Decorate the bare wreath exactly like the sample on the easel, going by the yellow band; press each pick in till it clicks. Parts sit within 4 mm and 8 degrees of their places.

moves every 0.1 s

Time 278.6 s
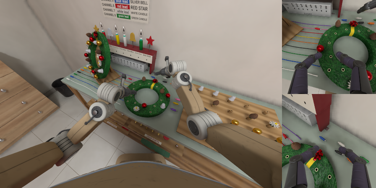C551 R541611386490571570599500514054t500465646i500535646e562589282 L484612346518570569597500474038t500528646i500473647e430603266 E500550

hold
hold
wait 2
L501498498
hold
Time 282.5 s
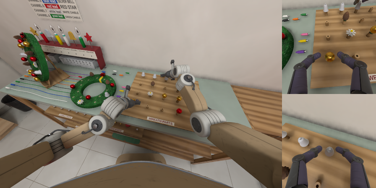C551 R553621392496571571600500506035t500474645i500525646e565588283 L489621335521571568595500470044t500531646i500470647e422602266 E500550

R500510498 L500509497
R500503498500500500500 L500502498
hold
hold
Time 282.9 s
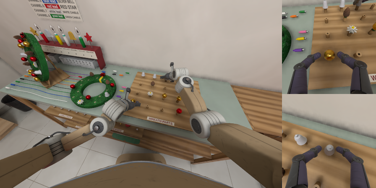C551 R553624392496571571600500505039t500472646i500527646e565589283 L489624334521571568595500470044t500531646i500470647e422603264 E500550

hold
hold
R501498499
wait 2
R500498498
hold
Rt500505500i500495500 Lt500495500i500505500
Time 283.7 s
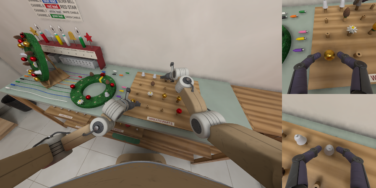C551 R553624392496571571600500505039t500472646i500527646e565589283 L489624334521571568595500470044t500531646i500470647e422603264 E500550

hold
Rt500506500 Lt500495500i500505500
Rt500506500i500495500 Lt500495500i500505500
Rt500505500i500495500 Lt500495500i500505500
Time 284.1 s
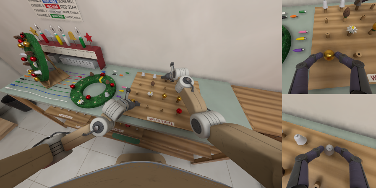C551 R553624392496571571600500505025t500480646i500521646e565589283 L489624334521571568595500470031t500524646i500476647e422603264 E500550

Rt500505500 Lt500495500i500505500
Rt500505500i500495500 Lt500499500i500501500
Rt500501500i500499500 Lt500487495i500520492
Rt500513494i500480492 Lt500475488i500537481
